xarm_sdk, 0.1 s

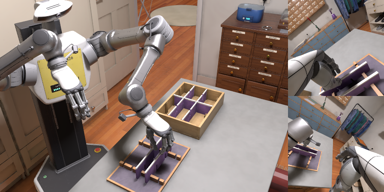R 549 -119 309, 0 0 -100, 100 0 0, 104, tips 9 -10 133, 25 112 135, 7 113 135, -11 113 131. L 725 103 105, 3 2 -100, -93 -37 -4, 13, tips 16 -36 134, 25 -66 136, 7 -65 135, -12 -66 131. Base. Camera 1366 -418 893, -68 49 -55, 60 80 -3
right.set_servo_cartesian([549.4, -119.3, 309.0, -179.9, 0.1, 90.0])
right.set_gripper_position(850)
right.move_thumb(8.8, -10.0, 133.1)
right.move_index(24.9, 112.2, 134.9)
right.move_middle(6.5, 112.7, 135.3)
right.move_ring(-11.4, 113.1, 131.3)
left.set_servo_cartesian([724.8, 103.0, 105.2, -177.8, 0.2, -68.5])
left.set_gripper_position(108)
left.move_thumb(16.1, -35.8, 134.5)
left.move_index(25.2, -65.5, 135.7)
left.move_middle(6.5, -64.8, 134.8)
left.move_ring(-11.7, -65.9, 131.5)
base.move(0.0, 0.0, 0.0)

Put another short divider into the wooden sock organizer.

right.set_servo_cartesian([549.5, -119.3, 309.0, -179.9, 0.1, 90.0])
left.set_servo_cartesian([724.5, 103.0, 95.4, -177.8, 0.2, -68.4])
left.move_thumb(15.7, -35.2, 134.1)
left.move_index(25.2, -66.2, 135.6)
left.move_middle(6.5, -64.2, 134.9)
left.move_ring(-11.7, -66.0, 131.5)
